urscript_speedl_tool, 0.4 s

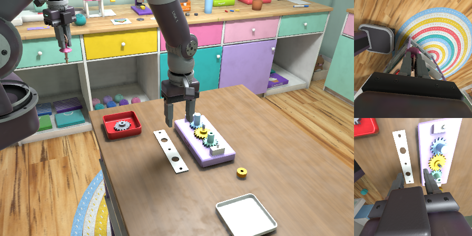R 19 486 746, 0 100 0, 91 0 41, 54. L -390 382 1065, 1 100 0, 61 0 79, 14. Base. Camera 594, 1 54 84, 100 -3 0

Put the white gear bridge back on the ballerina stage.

speedl(in_tool([0.003, -0.057, 0.098, 0.00, 0.01, 0.08]), a=5) # right
rq_move(109) # right
speedl(in_tool([0.000, 0.000, 0.000, 0.00, 0.00, 0.00]), a=5) # left
rq_move(232) # left
set_base([0.000, 0.000, 0.000])
